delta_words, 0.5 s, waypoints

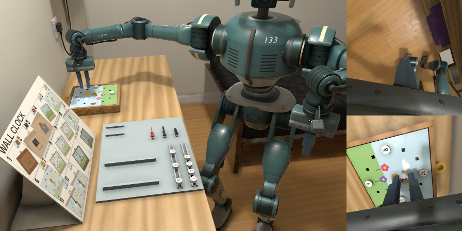R -401 588 1241, 1 100 0, -99 1 -14, 18. L 352 542 692, 0 100 1, -83 0 55, 0. Base. Camera 690, -1 52 85, 100 3 0

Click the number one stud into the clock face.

R left 45 down 31 away 55 tipleft 1 close 18 L right 0 B500500500
